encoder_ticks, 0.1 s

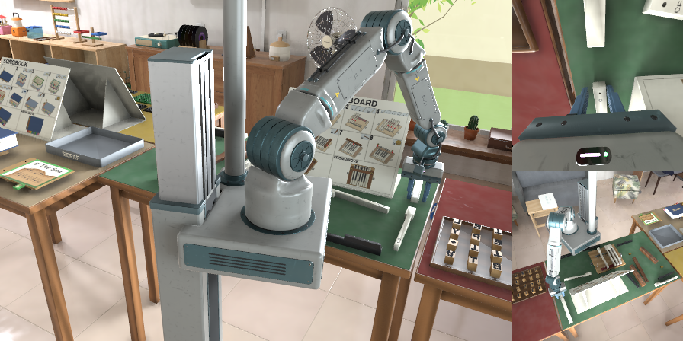R joints -54 52 -9 97 26 27 129, 430 426 797, 3 14 -99, -97 22 1, 34. Torso joints 540. Base. Camera 173 -821 1431, -18 89 -43, 98 21 2
1433,2640,1943,3149,2345,2352,3513,34,540,0,0,2048

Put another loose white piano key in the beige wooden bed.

1433,2641,1943,3149,2345,2352,3513,0,540,0,0,2048
